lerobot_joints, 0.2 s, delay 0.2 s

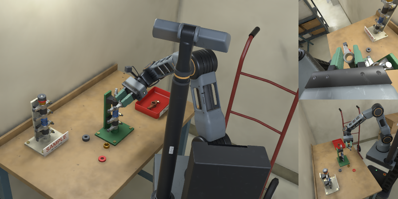R joints -32 21 110 64 81 49, 300 350 249, -61 66 -43, 74 68 -1, 29. Torso joints 538. Base. Camera -984 293 1202, 81 -4 -59, 2 -100 8
{"j1.pos": -32.4, "j2.pos": 20.6, "j3.pos": 110.5, "j4.pos": 64.3, "j5.pos": 81.0, "j6.pos": 49.2, "grip.pos": 31, "t1.pos": 538.4, "forward.pos": 0.0, "left.pos": 0.0, "turn_left.pos": 0.0}

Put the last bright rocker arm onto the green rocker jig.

{"j1.pos": -30.9, "j2.pos": 27.6, "j3.pos": 90.2, "j4.pos": 62.7, "j5.pos": 88.1, "j6.pos": 60.6, "grip.pos": 0, "t1.pos": 538.4, "forward.pos": 0.1, "left.pos": 0.0, "turn_left.pos": 0.0}
